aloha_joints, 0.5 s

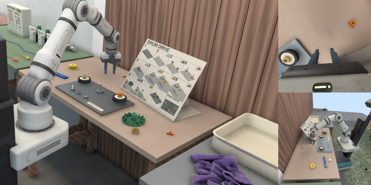R joints -7 35 89 4 50 133, 667 87 60, 10 7 -99, 78 -62 4, 38. Torso joints 393. Camera -731 -1004 706, 78 49 -39, 56 -82 11
[-0.122, 0.609, 1.549, 0.076, 0.875, 2.318, 0.35, 0.393]

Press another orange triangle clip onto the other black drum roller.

[-0.094, 0.896, 1.057, 0.107, 1.029, 2.503, 0.35, 0.393]
